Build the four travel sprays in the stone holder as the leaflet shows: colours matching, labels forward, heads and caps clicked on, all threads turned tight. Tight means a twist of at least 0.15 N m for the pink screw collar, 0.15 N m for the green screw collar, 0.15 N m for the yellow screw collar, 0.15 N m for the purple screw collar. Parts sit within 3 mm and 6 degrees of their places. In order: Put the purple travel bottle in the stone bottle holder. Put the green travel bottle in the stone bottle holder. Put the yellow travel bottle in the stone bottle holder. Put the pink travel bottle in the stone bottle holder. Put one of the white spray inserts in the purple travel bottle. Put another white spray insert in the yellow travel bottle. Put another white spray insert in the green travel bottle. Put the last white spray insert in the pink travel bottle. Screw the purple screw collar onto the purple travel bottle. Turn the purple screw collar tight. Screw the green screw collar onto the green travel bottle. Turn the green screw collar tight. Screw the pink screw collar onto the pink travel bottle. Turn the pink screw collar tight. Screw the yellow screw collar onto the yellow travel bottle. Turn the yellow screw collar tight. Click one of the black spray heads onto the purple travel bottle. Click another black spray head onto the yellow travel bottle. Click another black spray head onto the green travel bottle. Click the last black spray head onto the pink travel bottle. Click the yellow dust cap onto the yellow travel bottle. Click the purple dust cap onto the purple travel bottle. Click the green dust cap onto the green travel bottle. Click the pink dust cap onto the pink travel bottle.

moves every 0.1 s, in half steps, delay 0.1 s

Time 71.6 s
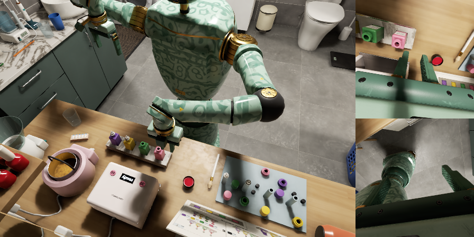C552 R421632448500600501416500554110e384597507 L491669343499600500594501466026e560608342

L619500452
L619500452
L621500452
L620500454
L619498452
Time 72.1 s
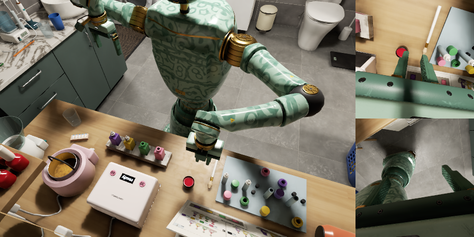C552 R421632448500600501416500554110e384597507 L525669329499600500594501465026e595612350

L619498452
L617500453
L605502460
L586504469
L559510476
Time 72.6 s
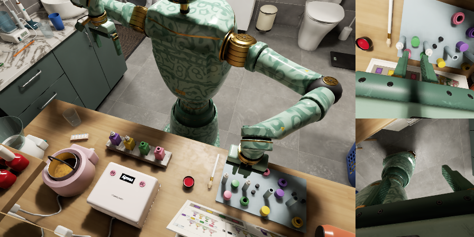C552 R421632448500600501416500554110e384597507 L553670318499600500594501465026e611615362

L535516485
L517514494
hold
hold
hold
L500498500
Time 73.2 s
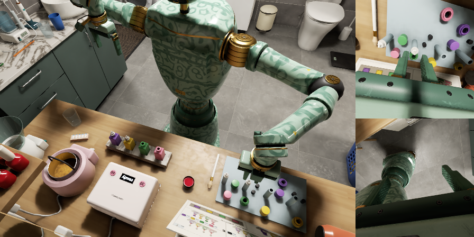C552 R421632448500600501416500554110e384597507 L558672315500600500594500465026e613616363

hold
L500498500
hold
L500498500
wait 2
L501504502
L501512502
L501524502
L501530502
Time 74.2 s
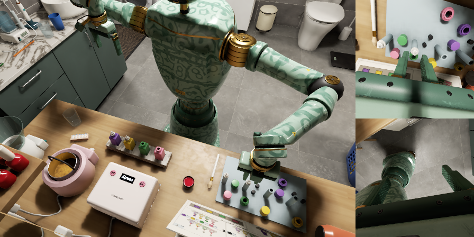C552 R421632448500600501416500554110e384597507 L558675316500600500594500465026e612617363

L501526502
L501516502
L500508500
hold
hold
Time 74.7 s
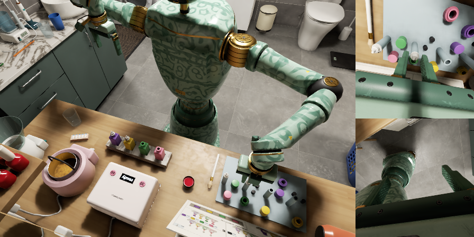C552 R421632448500600501416500554110e384597507 L558679315500600500594500465026e612617363

L501498502500500500474
hold
hold
hold
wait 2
L500480500
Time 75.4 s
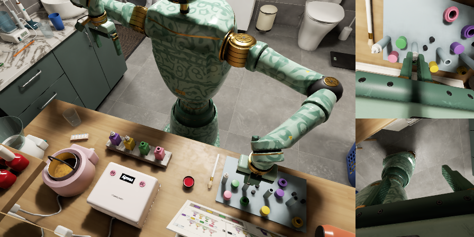C552 R421632448500600501416500554110e384597507 L558679316500600500594500465011e612617363

L500458500
L501428502
L499408503
L496412501
L492430503
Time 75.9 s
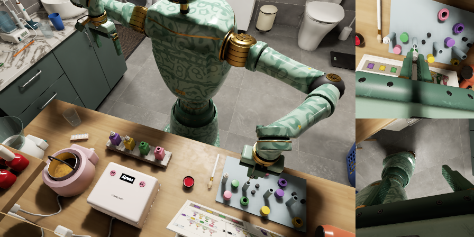C552 R421632448500600501416500554110e384597507 L558660316500600500594500465011e612614363

L474458510
L450484520
L422496532e466480472
L400500541e454478466
L385498546
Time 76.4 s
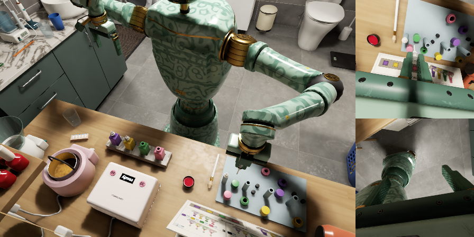C552 R421632448500600501416499554110e384597507 L545655321501600500594499466011e607611359

L380500550
L378500551
L376500551
L376498551
L378498551
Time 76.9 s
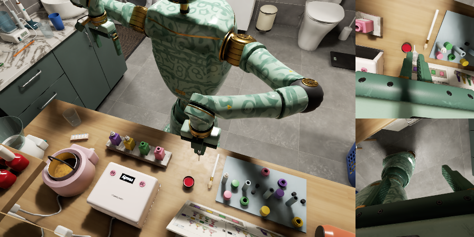C552 R421632448500600501416499554110e384597507 L512655334501600500594499465011e586605347

L376500551
L376500551
L376500551
L380500550499500504500
L393500545
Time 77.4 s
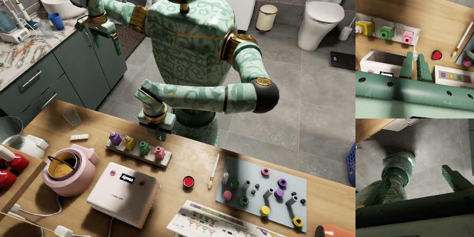C552 R421632448500600501416499554110e384597507 L476655349501600500594499466011e548599344

L409500537
L435510526
L461518516
L484512508
L496504501
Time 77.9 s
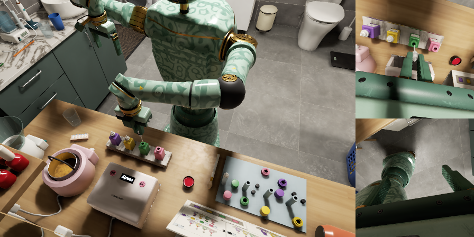C552 R421632448500600501416499554110e384597507 L461658356500600500594500466011e534600347

hold
L500498500
L500500500
L500508500e499512498
L503518501e499518496
L503526501e499520496
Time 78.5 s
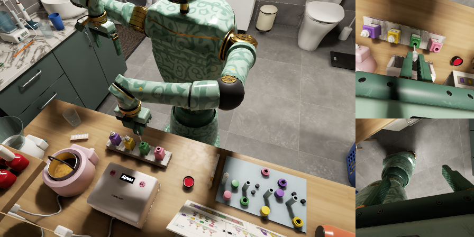C552 R421632448500600501416500554110e384597507 L461659356500600500594500466011e533602347

L500532500
L500538500
L500544500
L500540500
L501532502
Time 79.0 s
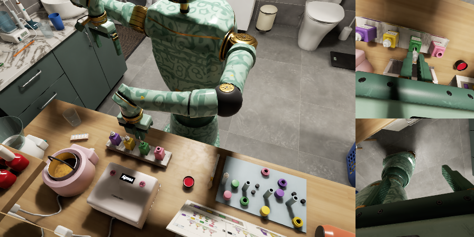C552 R421632448500600501416500554110e384597507 L461668356500600500594500465011e533608346

L503526501
L502520499
L500516500
L500512500
L501506502
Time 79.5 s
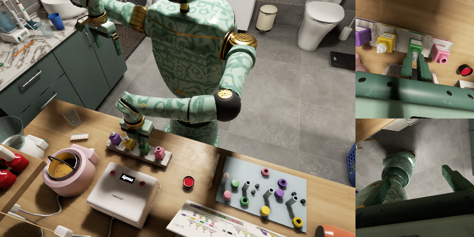C552 R421632448500600501416500554110e384597507 L461676356500600500594500466011e532613346

hold
hold
hold
L500502500500500500515
hold
L501500502
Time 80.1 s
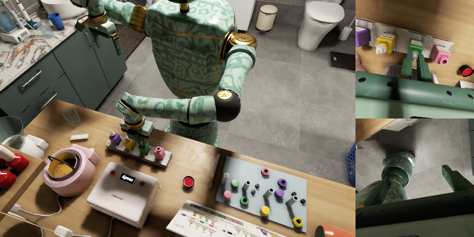C552 R421632448500600501416500554110e384597507 L461676356500600500594500466026e532613346

hold
L503488501
L502472499
L500466500
L500470500
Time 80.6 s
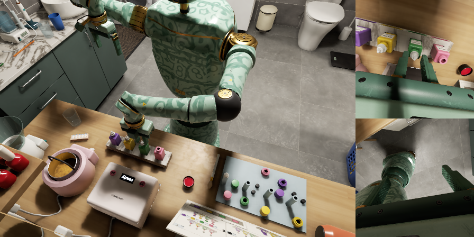C552 R421632448500600501416500554110e384597507 L461674356500600500594500465026e533611346

L511480496
L528490490
L554498478
L578500468
L598500460
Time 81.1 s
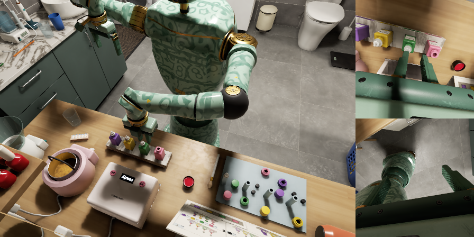C552 R421632448500600501416500554110e384597507 L467669353500600500594500466026e539608344

L613498453
L620498450
L620500450
L620500450501500497500
L620498450
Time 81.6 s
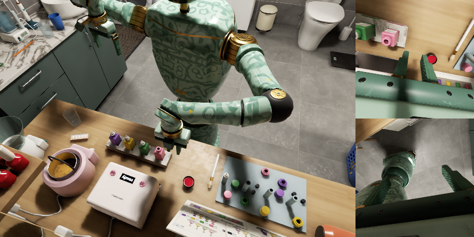C552 R421632448500600501416500554110e384597507 L499669339499600500594501465026e575610344

L623498451
L623500451
L613500455
L598500458
L576506468
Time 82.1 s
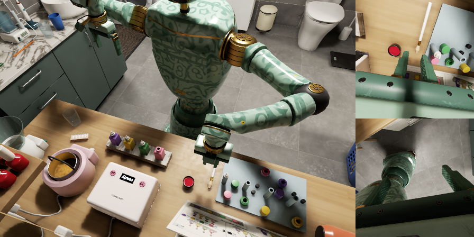C552 R422632448500600501416500554110e384597507 L528669327499600500594501465026e596613351

L548516480
L526516489
L511508496
hold
hold
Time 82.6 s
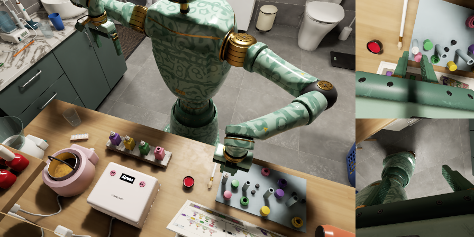C552 R421632448500600501416500554110e384597507 L540672322499600500594501466026e604615356

hold
L500504500
L501512502
L501524502
L501530502
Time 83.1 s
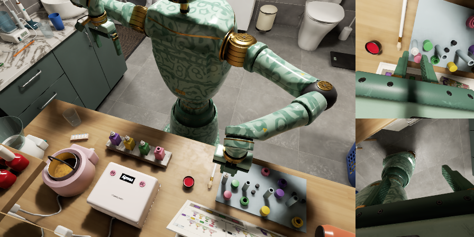C552 R421632448500600501416500554110e384597507 L540675322500600500594500465026e604616356

L500524500
L501516502
L501508502
hold
hold
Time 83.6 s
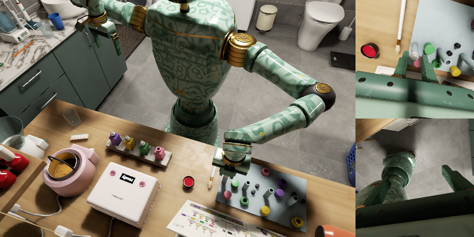C552 R421632448500600501416500554110e384597507 L540679323500600500594500466026e604617356

L500498500500500500474
hold
hold
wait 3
L501484502
L501462502
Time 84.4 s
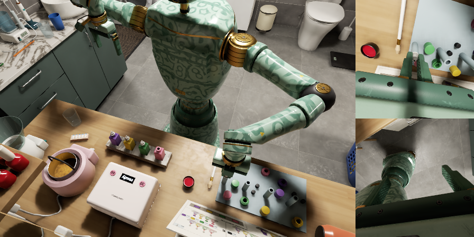C552 R421632448500600501416500554110e384597507 L540679322500600500594500466011e604617356

L500434500
L500414500
L498412501
L495424504
L482454509
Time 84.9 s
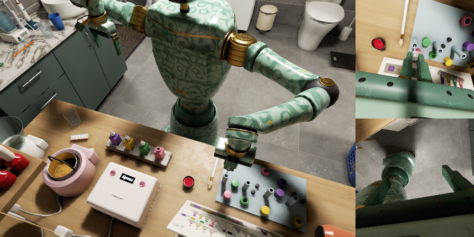C552 R421632448500600501416499554110e384597507 L539660323499600500594501465011e603611356

L463480516
L437494527
L417498536
L401498543
L390498549
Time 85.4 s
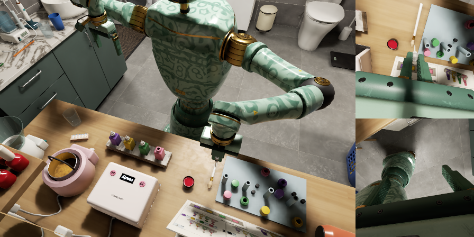C552 R421632448500600501416499554110e384597507 L524655329501600500594500466011e591607349

L386500550
L386500550
L386500550
L390498549
L403500544
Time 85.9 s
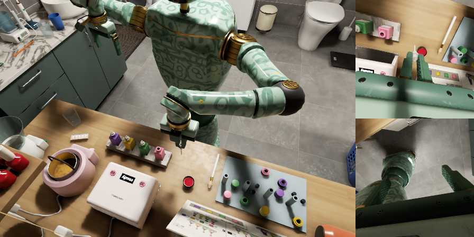C552 R421632448500600501416499554110e384597507 L494655342501600500594499466011e563602343

L419502536
L443510525
L468516516
L486512507
L496504501
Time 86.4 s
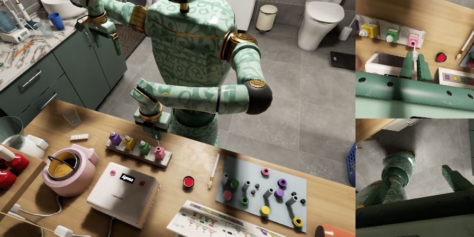C552 R421632448500600501416499554110e384597507 L478658350501600500594499466011e549602343

hold
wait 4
L503500501
hold
hold
hold
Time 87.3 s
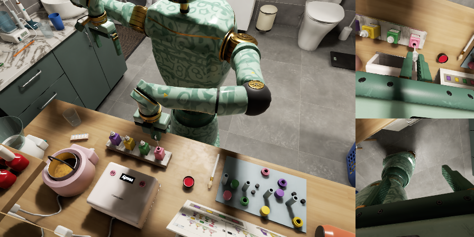C552 R421632448500600501416500554110e384597507 L478658350500600500594500466011e550602343

L498508501
L498516501
L500526500
L501532502
L501540502
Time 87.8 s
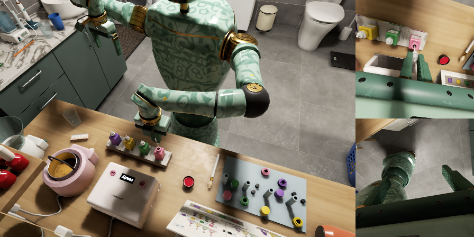C552 R421632448500600501416500554110e384597507 L477664350500600500594500466011e549605343

L500544500
L502540499
L502532499
L501524502
L501520502
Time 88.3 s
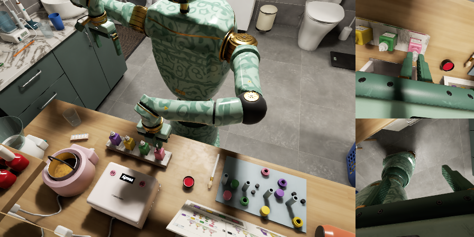C552 R421632448500600501416500554110e384597507 L478673350500600501594500466011e549611342

L500518500
L500512500
L500506500
hold
hold
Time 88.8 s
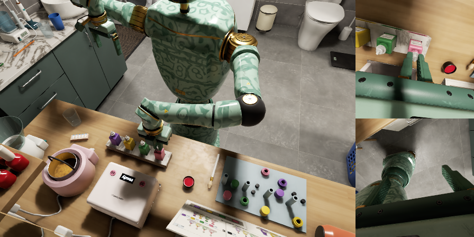C552 R421632448500600501416500554110e384597507 L477676350500600500594500466011e549613342

hold
L501502502500500500515
hold
hold
hold
L500488500
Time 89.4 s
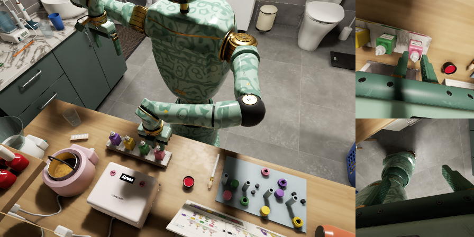C552 R421632448500600501416500554110e384597507 L477677350500600500594500466026e549613342

L500470500
L502464499
L504470501
L516480498
L535492491
